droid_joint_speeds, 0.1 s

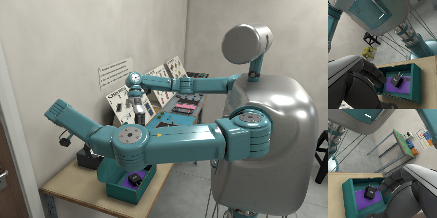R joints 82 15 -64 61 105 -93 -85, 512 -49 213, 8 8 -99, -63 78 1, 50, tips 15 14 124, 21 79 125, 4 79 125. L joints 88 29 -72 49 113 -105 -112, 539 222 220, 10 -10 -99, 71 71 0, 46, tips 15 -16 124, 21 -77 125, 4 -78 126. Torso joints 342. Base. Camera 109 790 702, 29 -87 -39, -95 -33 3

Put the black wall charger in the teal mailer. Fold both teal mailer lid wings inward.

[0.13, -0.27, 0.00, -0.69, -0.04, -0.16, -0.52, 0.48, 0.000, 0.000, 0.000, 0.000, 0.000, 0.000, 0.000, 0.000, 0.000, 0.00, -0.01, 0.00, 0.00, 0.00, 0.00, 0.01, 0.52, 0.000, 0.000, 0.000, 0.000, 0.000, 0.000, 0.000, 0.000, 0.000, 0.000, 0.000, 0.000, 0.00]
